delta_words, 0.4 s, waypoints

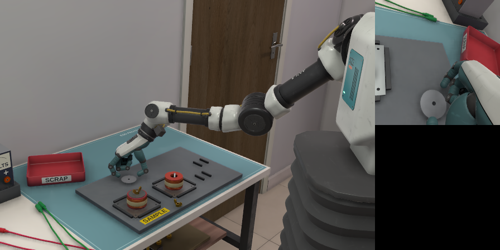R -150 690 1241, 3 99 -15, -98 0 -21, 33, tips 15 14 109, 15 80 110, 6 43 74, -10 40 66, -21 39 60. Base. Camera 719, 2 38 93, 100 -5 0

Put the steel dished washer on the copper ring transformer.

R down 16 tipaway 0 close 1t501502498i500498499m500500500r500500500l500500500 B500500500
